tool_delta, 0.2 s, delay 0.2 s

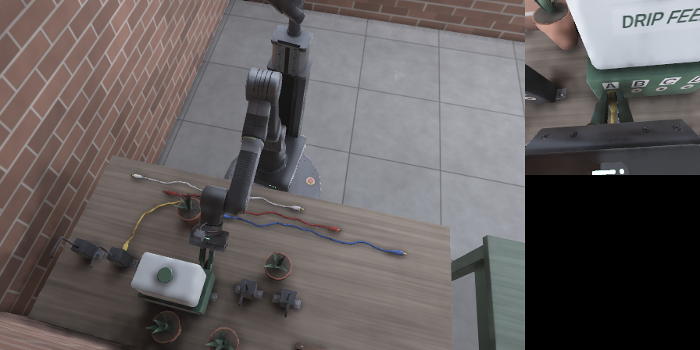R -180 1074 266, -16 70 -70, -97 0 23, 14. Base. Camera 1981, 0 88 48, 100 0 0

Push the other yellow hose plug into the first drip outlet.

R500501498500500500512 B500500500
